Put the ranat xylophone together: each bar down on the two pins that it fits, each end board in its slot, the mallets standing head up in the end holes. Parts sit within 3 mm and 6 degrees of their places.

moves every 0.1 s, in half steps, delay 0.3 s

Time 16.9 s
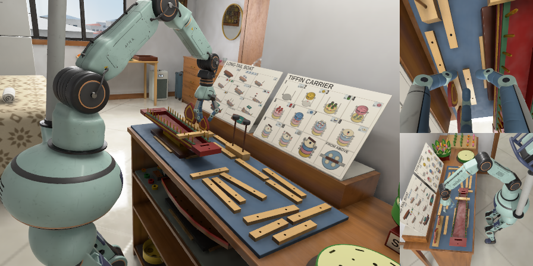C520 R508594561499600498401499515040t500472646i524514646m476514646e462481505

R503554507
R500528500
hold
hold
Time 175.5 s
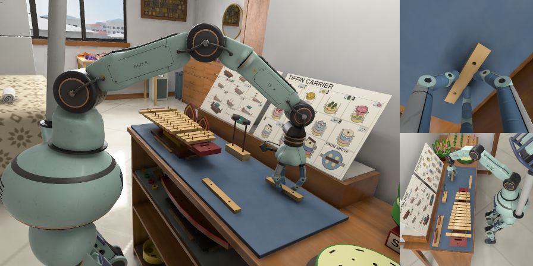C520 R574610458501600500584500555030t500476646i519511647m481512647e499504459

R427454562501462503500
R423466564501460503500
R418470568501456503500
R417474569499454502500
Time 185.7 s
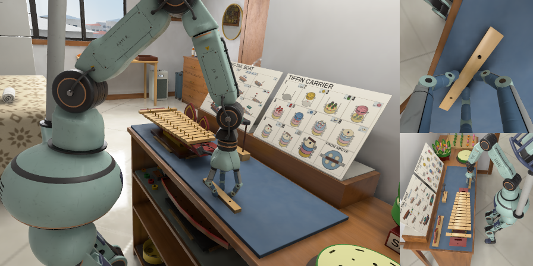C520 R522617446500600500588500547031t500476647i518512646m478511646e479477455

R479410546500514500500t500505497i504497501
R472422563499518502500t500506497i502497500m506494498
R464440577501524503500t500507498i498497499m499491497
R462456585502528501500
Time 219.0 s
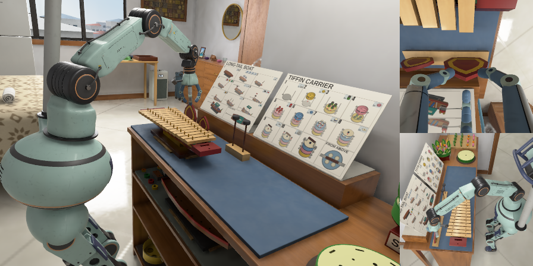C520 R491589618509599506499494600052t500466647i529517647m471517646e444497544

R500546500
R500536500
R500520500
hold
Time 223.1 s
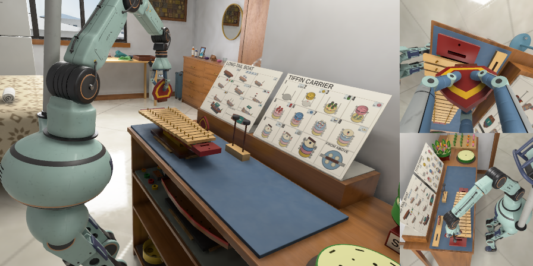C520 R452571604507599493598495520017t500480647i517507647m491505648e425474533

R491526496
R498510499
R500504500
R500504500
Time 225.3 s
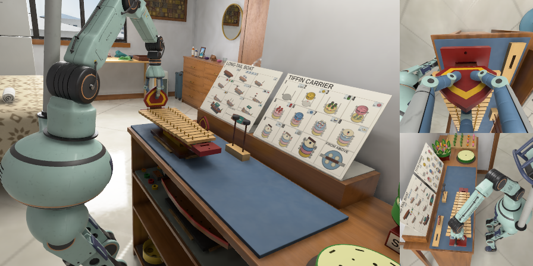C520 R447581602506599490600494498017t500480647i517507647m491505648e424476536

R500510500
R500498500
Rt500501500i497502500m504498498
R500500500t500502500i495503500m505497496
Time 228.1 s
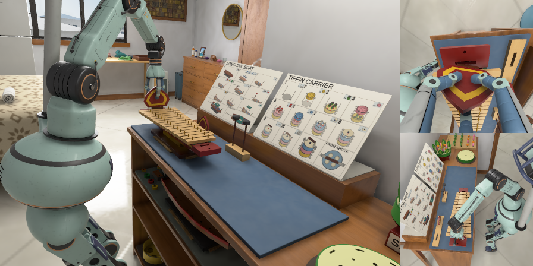C520 R447580602505599490599494492017t500482647i512510645m487506648e424476535

R503502499
R500506500
R498508499
R500508500
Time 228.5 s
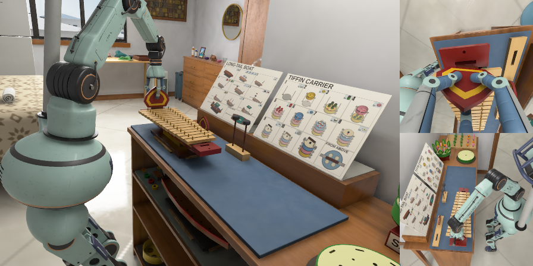C520 R448580602505599489599494488017t500481647i513509646m488506648e425476535

R500508500
R498510499
R500498500t500499499i502499501
Rt500497499i503499502
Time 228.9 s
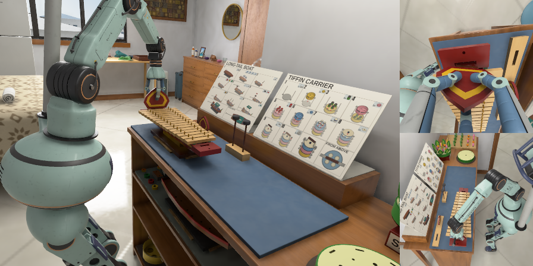C520 R448582602505599490599494488016t500482647i513509646m488506648e425477536

Rt500497499i503499503
Ri500502502
Rt500502500i496505501
Rt500505500i491508498
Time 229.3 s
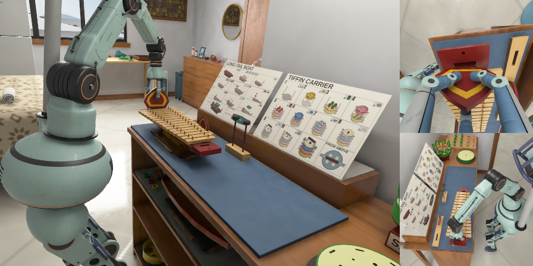C520 R448582602505599489599494488018t500479646i518506647m490504647e425477536

R498496499
R498490499
R500486500t500502499i497499498
Rt500503499i497498497
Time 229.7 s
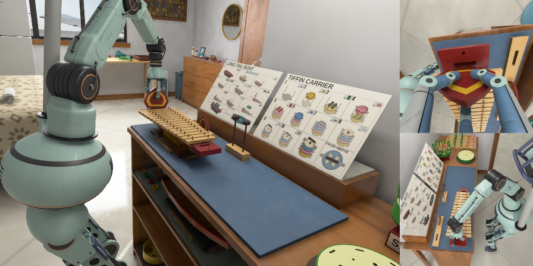C520 R448582602505599489599494488018t500479647i517509649m490504647e425477536

Rt500504498i496497496
Rt500505497i494499495
Rt500506497i491500495
Rt500507497i490502497
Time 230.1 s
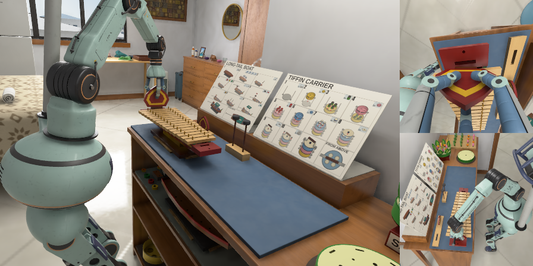C520 R448580602505599490599494488018t500479647i517508647m490504647e425476535

hold
hold
hold
hold
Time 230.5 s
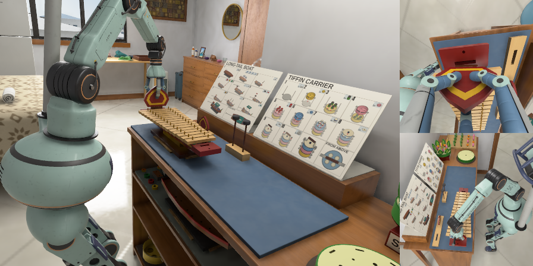C520 R448580602505599489599494488016t500481646i515507645m489505647e425476535

R497498501500498500500
R497500501500496500500
R497500501500496500500
R497500501499496502500
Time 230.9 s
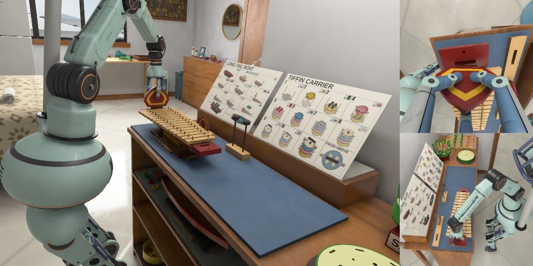C520 R448580602505599489599494489015t500482646i514508645m488505647e425476535

R497500501500494500500
R497502501500494500500
R497504501500496500500
R499506502500496500500
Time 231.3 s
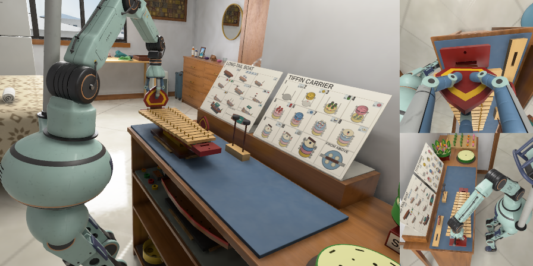C520 R447580602505599489600494492015t500482646i514508645m488505647e424476536

R499508502
R499508502
R500508500
R500508500
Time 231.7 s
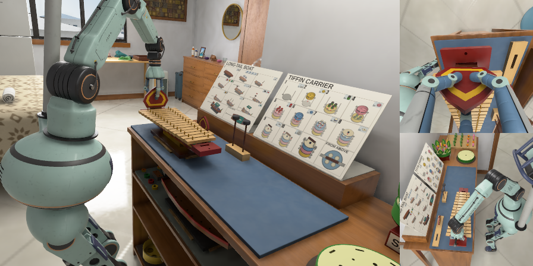C520 R447582603505599490600494496015t500482646i514508645m488505647e424477536

R500498500
R500498500
hold
hold
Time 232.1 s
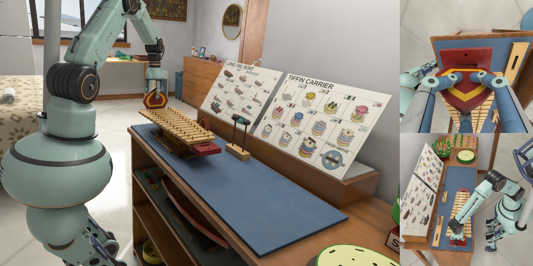C520 R447583603505599490600494496015t500483645i514507645m488505647e424477537

hold
hold
R500490500
R500484500
R500488500
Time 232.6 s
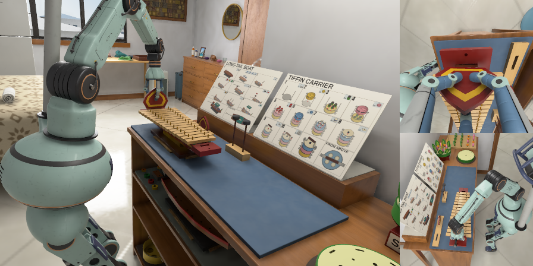C520 R447583603505599490600494496015t500483645i514507645m488505647e424477536

hold
R500498500
hold
hold
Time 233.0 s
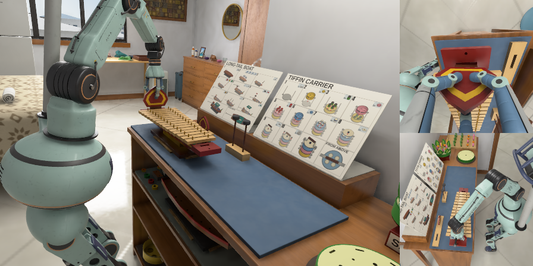C520 R447580603505599490600494496015t500483645i514507645m488505647e424476536

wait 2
R500500500500498500500
R499500502500494500500
R499500502500494500500
R500502500500496500500
R500504500500496500500
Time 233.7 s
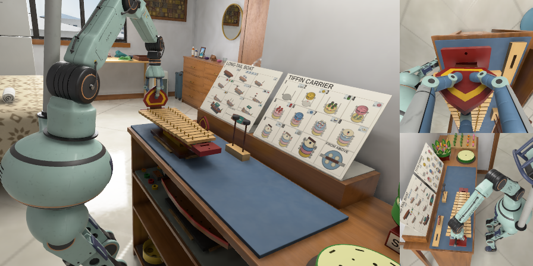C520 R447580603506599490600494498015t500483645i514507645m488505647e424476536

R500506500500496500500
R500508500
R501508498
R501508498
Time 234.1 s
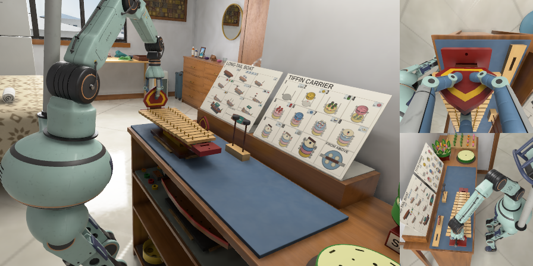C520 R447581603506599490600494501015t500483645i514507645m488505647e424476536

R500508500
R500508500
R500510500
R500510500499500502500
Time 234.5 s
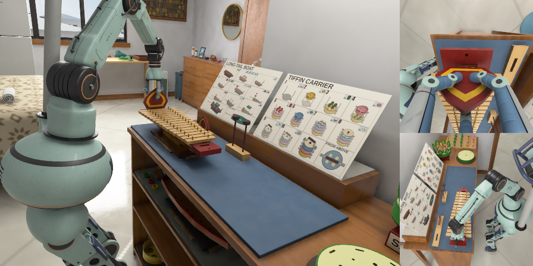C520 R447583603506599490600494501015t500483645i514507645m488505647e424477537

R502508501
R502508501
R500508500
hold
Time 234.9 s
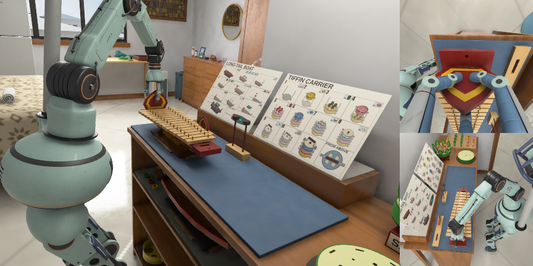C520 R447586603505599489600495501015t500483645i514507645m488505647e425478538

R500500500
hold
hold
hold
hold
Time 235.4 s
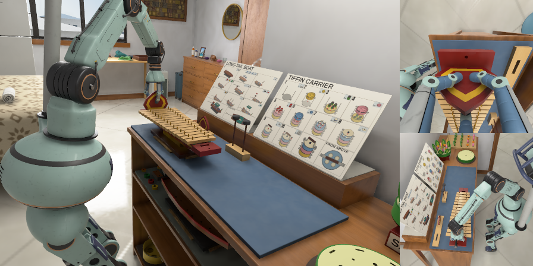C520 R447586603505599489600495501014t500483645i514507645m488505647e425479538

hold
Rt500498501i501501501m509495495
Rt500499500m503498498
Ri501501500m499501500
R498498499t500498500i502502500m497502500
R498488499t500495500i504503500m496502500
R501476498t500481500i515509500m480512498
R500456500t500483501i513508501m483511499
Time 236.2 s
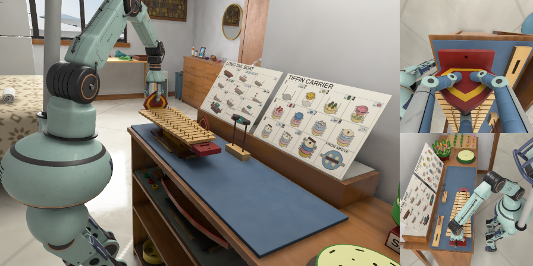C520 R447586603505599489600495501017t500482646i515508645m487506648e425478538

R502440501t500490501m487509499
R507432497499496502500m496504500
R518436495501488503500
R541460489502470501500i501501500
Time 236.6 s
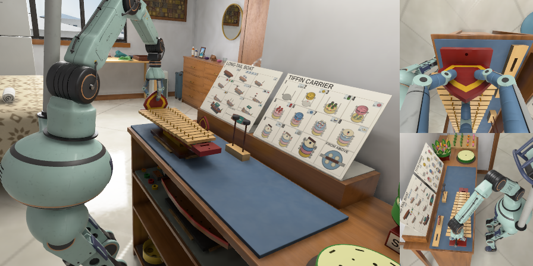C520 R447579603505599490600495501050t500465646i527515646m471515647e424475535

R566490482502454501500
R575510478501446503500
R575520478501446503500
R574526480502446501500
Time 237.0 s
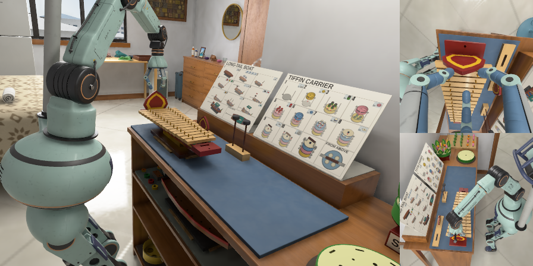C520 R453568601506599491598496518053t500465647i529517646m470518647e426472530

R574528480503446499500
R575530478503446499500
R575532478503446499500
R575534478501446498500
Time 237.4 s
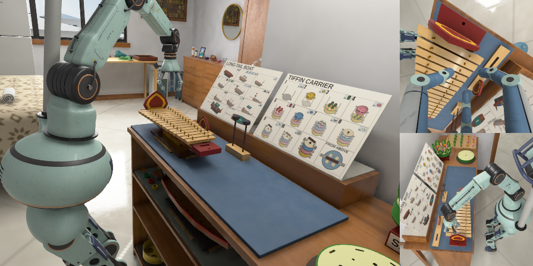C520 R470573597506600495583498556054t500465647i530517646m470518647e433474529

R574534480502446497500
R574536480502446497500
R575538478501444496500
R572538479501446496500
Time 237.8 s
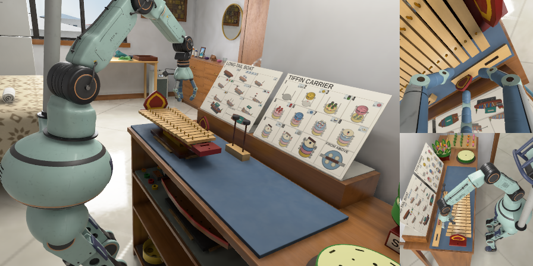C520 R487580592507600500554496584054t500465647i530517646m470518647e441478528

R570538479501450496500
R554540484501462496500
R532536492499476497500
R512522496
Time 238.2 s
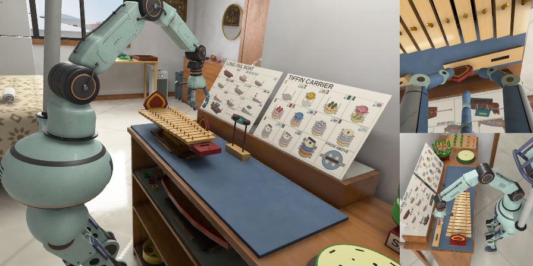C520 R503588588509600504515495599054t500465647i530517646m470518647e450484528

R504508498501498498500
hold
hold
hold
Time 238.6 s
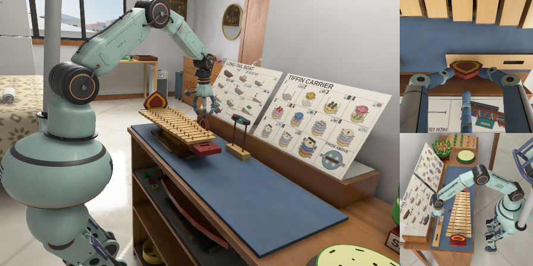C520 R509594586509599505500495600054t500465647i530517646m470518647e453487529

R497524501
R497546498
R498552499
R500546500
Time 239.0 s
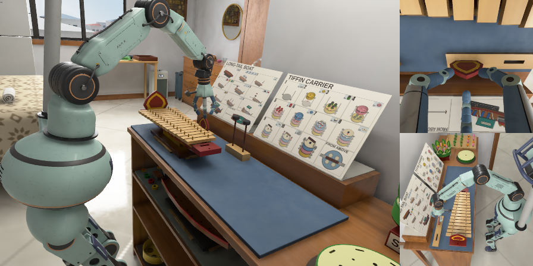C520 R509595586510599506500494600054t500465647i530517646m470518647e453488529

R500528500
hold
hold
Rt500511500i492495500m509495500
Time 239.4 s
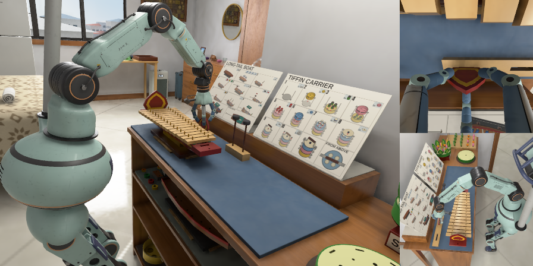C520 R509605586510599506500494600054t500465647i530517646m470518647e455492531

Rt500516500i491495502m508495503
Ri490495501m508495502
Ri490494500m508495502
Rm510494500
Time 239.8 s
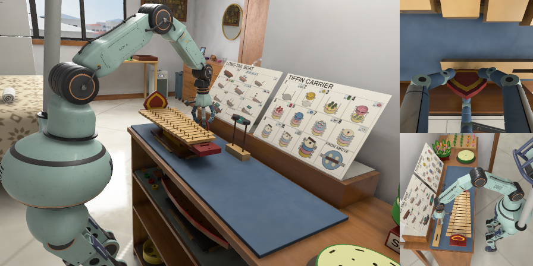C520 R509606586510599506500494600040t500474647i525514647m475515648e455492531

Ri495497499m511493499
Rm512493497
hold
Rm509495497
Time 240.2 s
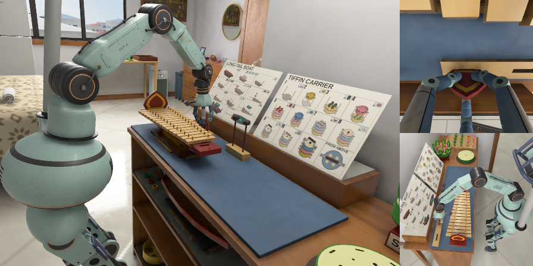C520 R509606586510599506500494600021t500481647i516509647m484509649e455492531

Rt500500499i498500499m512494494
Ri496501499m516492492
Ri495502499m517491491
R498498499t500502499i493503498m517491490
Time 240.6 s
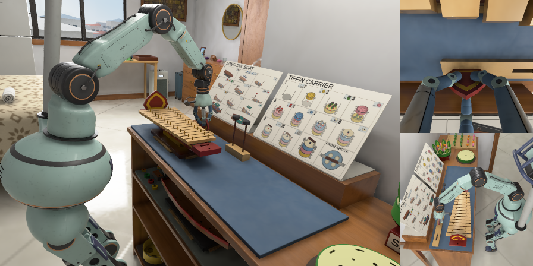C520 R509606586510599506500494600017t500480647i517508647m489506648e455492531

R498486499t500504499i491504498m518491489
R500472500
R500464500
R499462497500502500500
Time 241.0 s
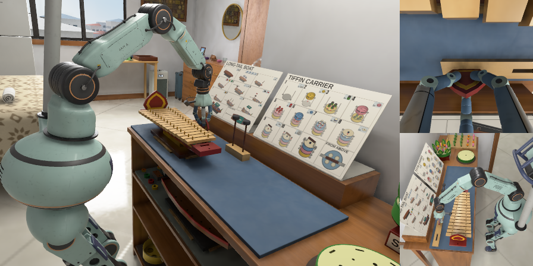C520 R509605586510599506500494600017t500479647i517507647m491505648e455492531

R500452486499508502500
R501444467499516502500
R500442442501528503500
R500446422501538503500
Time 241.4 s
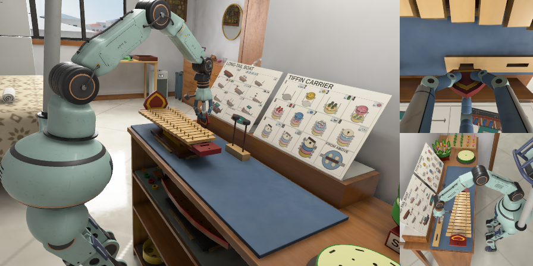C520 R509597585510599506501494600017t500480647i517508647m491506648e453488529

R500454411498546503500
R499464405498548503500
R499470402498548503500
R500472401499550502500
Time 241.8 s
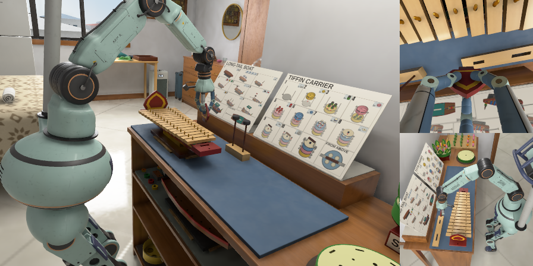C520 R509584569509600503529494596017t500480647i517508647m491506648e449476518

R500476401499552502500
R499478402498550503500
R500478401496550502500
R500478401497550501500
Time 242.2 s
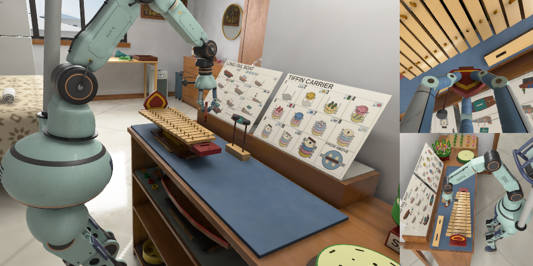C520 R509578547508600500562495578017t500480647i517508647m491506648e444468506

R500480401498550499500
R500482401497550498500
R499488402496550499500
R500498403496550499500
